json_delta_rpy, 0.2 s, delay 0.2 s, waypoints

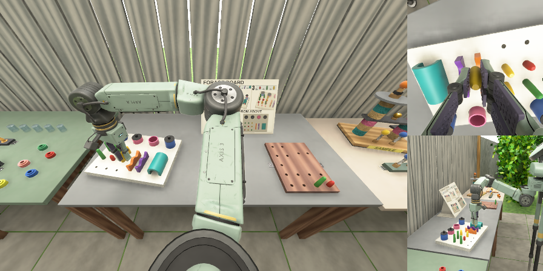R 594 310 123, 0 -1 -100, 34 94 -1, 15. Base. Head 0 42. Camera 239 0 553, 74 0 -67, 0 -100 0

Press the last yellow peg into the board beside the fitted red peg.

{"arm": {"position": {"x": 0.0, "y": 100.0, "z": -20.0}, "rotation": {"roll": 0.2, "pitch": -0.2, "yaw": 0.1}, "grip": 0.00}, "base": {"forward": -0.1, "left": 0.4, "turn_left": 0.0}, "head": {"pan": 0.1, "tilt": 0.0}}
